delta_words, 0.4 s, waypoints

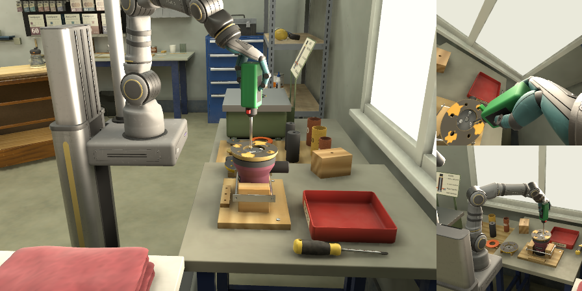R 80 185 935, 4 100 0, 89 -4 -46, 36, tips 13 13 104, 17 62 105, 3 61 105. Base. Camera 521, -1 34 94, 100 2 0

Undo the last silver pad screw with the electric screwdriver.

R down 13 away 1 tipleft 1 close 14t501528493i500486497m501485494 B500500500
